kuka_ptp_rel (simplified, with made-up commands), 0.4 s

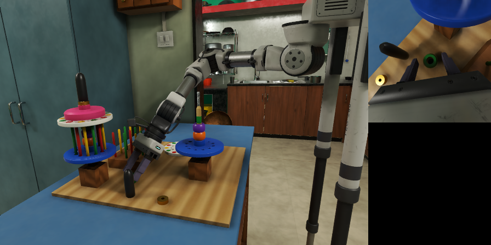R joints 30 93 -116 112 -133 34 55, 729 279 843, 39 51 -77, 79 -61 0, 60. Torso joints 686. Base. Camera 351 862 1172, 31 -92 -25, -95 -31 -4

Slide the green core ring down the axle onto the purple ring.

PTP_REL {A1 -0.13, A2 -1.40, A3 -0.48, A4 -0.76, A5 -1.22, A6 -0.01, A7 -0.06}
GRIP(19.5)
